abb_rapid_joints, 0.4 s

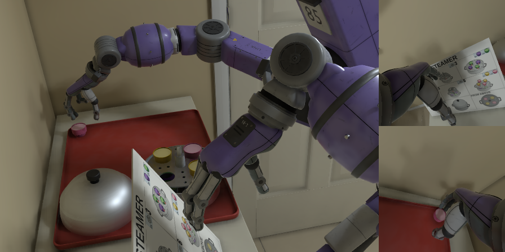R joints -19 118 49 58 89 -57 34, 617 -587 87, -1 1 -100, 78 -62 -1, 56, tips 15 11 124, 24 82 126, 7 82 125, -10 41 66. L joints 155 44 -73 105 85 -102 60, 520 143 275, 0 0 -100, -100 0 0, 96, tips 15 12 123, 21 -106 124, 4 -106 125, -13 -107 122. Torso joints 238. Base. Camera 738 577 693, -31 -80 -51, -91 40 -7
T_ROB_R: MoveAbsJ [-19.2,117.8,48.9,57.7,89.1,-57.3,34.2], vmax, fine, tool0;
T_ROB_R: g_MoveTo 56.1;
T_ROB_R: Set_thumb [15.4,11.1,124.4];
T_ROB_R: Set_index [24.2,82.4,125.6];
T_ROB_R: Set_middle [6.7,82.1,125.2];
T_ROB_R: Set_ring [-10.0,40.6,65.9];
T_ROB_L: MoveAbsJ [154.6,43.5,-72.9,104.7,85.4,-101.6,59.7], vmax, fine, tool0;
T_ROB_L: g_MoveTo 96.0;
T_ROB_L: Set_thumb [15.1,12.1,123.1];
T_ROB_L: Set_index [21.1,-106.1,124.1];
T_ROB_L: Set_middle [4.0,-106.2,125.3];
T_ROB_L: Set_ring [-12.5,-106.9,121.5];
Set_torso [237.6];
Set_base [0.0,0.0,0.0];

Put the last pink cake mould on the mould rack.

T_ROB_R: MoveAbsJ [-30.0,126.0,51.5,36.9,97.1,-55.0,28.7], vmax, fine, tool0;
T_ROB_R: g_MoveTo 56.7;
T_ROB_R: Set_thumb [15.4,10.5,124.4];
T_ROB_R: Set_index [24.2,83.0,125.6];
T_ROB_R: Set_middle [6.6,82.1,125.2];
T_ROB_R: Set_ring [-9.9,40.5,65.3];
T_ROB_L: MoveAbsJ [154.7,43.5,-72.9,104.8,85.5,-101.6,59.7], vmax, fine, tool0;
T_ROB_L: Set_index [21.2,-107.0,123.5];
Set_base [0.1,0.0,0.0];
